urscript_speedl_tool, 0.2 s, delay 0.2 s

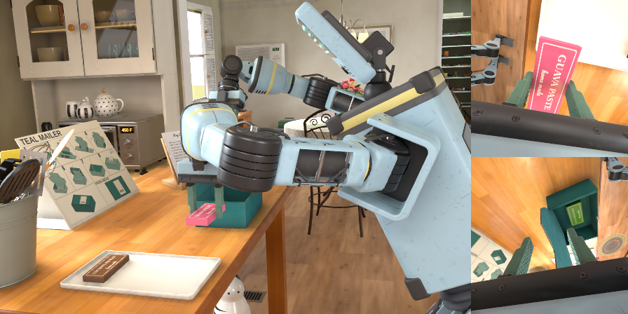R -50 218 1620, -16 91 -37, 91 -1 -41, 56. L -84 341 1112, -1 100 -1, -95 -1 30, 51. Base. Camera 1365, -1 19 98, 100 5 0

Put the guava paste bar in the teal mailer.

speedl(in_tool([0.000, 0.000, 0.000, 0.00, 0.00, 0.00]), a=5) # right
rq_move(126) # right
speedl(in_tool([-0.230, -0.001, -0.031, 0.01, -0.05, -0.03]), a=5) # left
rq_move(167) # left
set_base([0.000, 0.000, 0.00])
